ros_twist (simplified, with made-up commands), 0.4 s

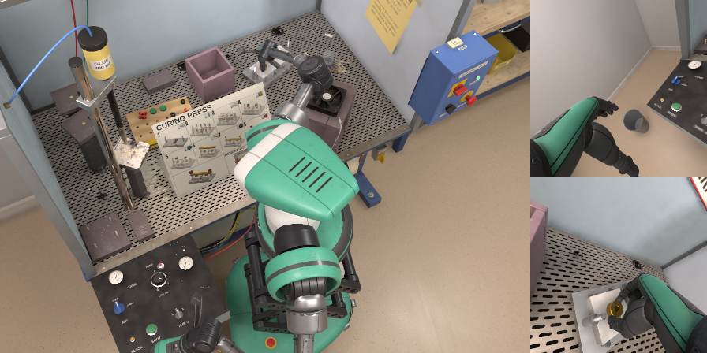R -35 -833 62, -1 0 -100, -19 -98 0, 14, tips 15 26 124, 15 66 125, 6 45 63, -10 43 56, -22 41 51. L 410 314 254, 0 0 -100, -100 0 0, 96, tips 15 12 123, 21 -106 124, 4 -106 125, -13 -107 122, -28 -104 102. Base. Camera 279 691 1758, -12 -50 -86, -99 17 4

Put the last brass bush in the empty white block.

right_twist: {linear: {x: 0.000, y: 0.000, z: 0.000}, angular: {x: 0.00, y: 0.00, z: 0.00}}
right_gripper: {position: 0.018}
right_thumb: {thumb_x: -0.003, thumb_y: -0.031, thumb_z: 0.006}
right_index: {index_x: -0.004, index_y: 0.028, index_z: 0.005}
right_middle: {middle_x: 0.000, middle_y: 0.000, middle_z: 0.000}
right_ring: {ring_x: 0.000, ring_y: 0.000, ring_z: 0.000}
right_little: {little_x: 0.000, little_y: 0.000, little_z: 0.000}
left_twist: {linear: {x: 0.000, y: 0.000, z: 0.000}, angular: {x: 0.00, y: 0.00, z: 0.00}}
left_gripper: {position: 0.096}
left_thumb: {thumb_x: 0.000, thumb_y: 0.000, thumb_z: 0.000}
left_index: {index_x: 0.000, index_y: 0.000, index_z: 0.000}
left_middle: {middle_x: 0.000, middle_y: 0.000, middle_z: 0.000}
left_ring: {ring_x: 0.000, ring_y: 0.000, ring_z: 0.000}
left_little: {little_x: 0.000, little_y: 0.000, little_z: 0.000}
cmd_vel: {linear: {x: 0.000, y: 0.000}, angular: {z: 0.000}}
